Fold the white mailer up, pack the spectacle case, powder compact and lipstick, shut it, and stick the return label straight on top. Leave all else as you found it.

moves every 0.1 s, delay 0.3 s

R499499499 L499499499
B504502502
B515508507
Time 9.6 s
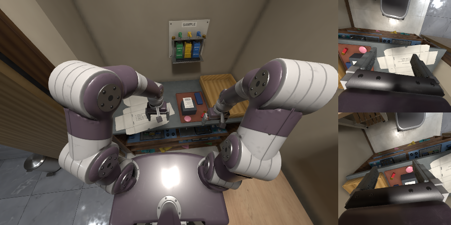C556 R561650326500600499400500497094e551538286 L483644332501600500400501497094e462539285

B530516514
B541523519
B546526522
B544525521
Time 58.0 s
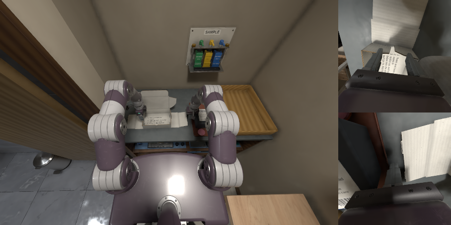C556 R541713374496600500400496495000e544598336 L443699370500600500495500600064e446586329

R479470500499500514500
R474469499499500515515
R474472499499500515500
R477477499499500514533
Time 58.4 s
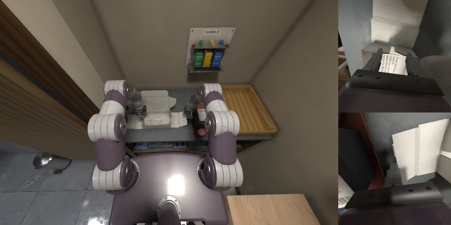C556 R534706374484599499401484496000e544593335 L443699371500600500495500600064e446586329

R477479499500500511500
R475481499500500508527
R468487499500500505500
R463494499500500503515
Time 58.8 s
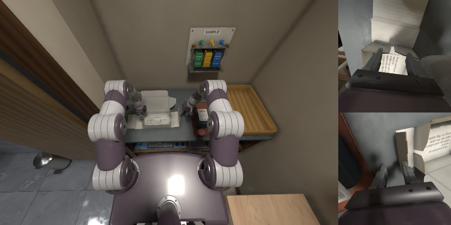C556 R524696373466594498406466496044e544587332 L443699371500600500495500600064e446586329

R460505499500500503500
R461514498500500503485
R466515498
R472511498500500500481
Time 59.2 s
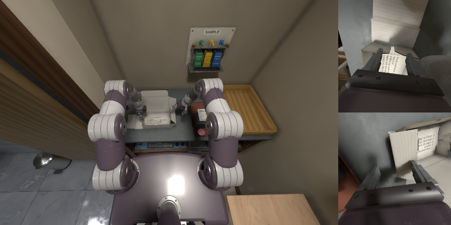C556 R510693373461592498408461496085e537586332 L443699371500600500495500600064e447586329

R477507499500500499500
R483505499500500497493
R492507499500500492500
R499512499500500487492
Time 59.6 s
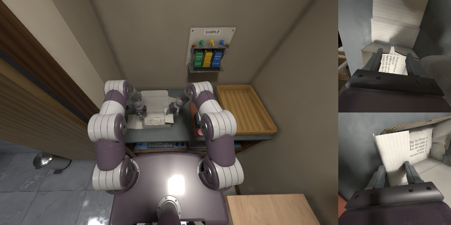C556 R497698372460592498408460496055e530591332 L443699370500600500495500600064e447586329

R502515499501500484500
R502517499501500484492
R505516500501500485500
R505515500501500486490
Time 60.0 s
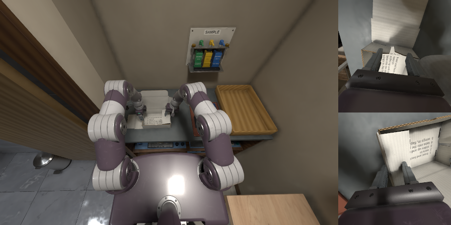C556 R496702372476597499403476496041e523592332 L443699371500600500495500600064e447586329

R507511500501500485490
R506507500501500486495
R505503500
R503502500500500497500
